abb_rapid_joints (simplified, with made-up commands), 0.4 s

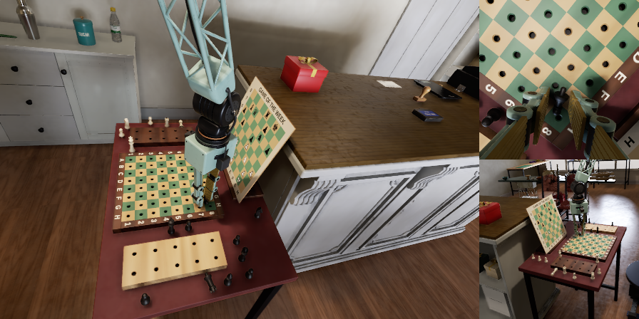R joints 49 40 113 0 27 -82, 489 -532 48, 0 0 -100, 54 -84 0, 30. Torso joints 109. Base. Camera 3 -395 662, 69 -32 -65, -27 -94 19
MoveAbsJ [49.3,40.0,113.4,0.1,26.7,-81.8], v10, fine, tool0;
g_MoveTo 30.1;
Set_torso [109.4];
Set_base [0.0,0.0,0.0];

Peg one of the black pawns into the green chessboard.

MoveAbsJ [49.3,37.8,113.0,0.1,29.2,-81.8], v80, fine, tool0;
g_MoveTo 30.2;
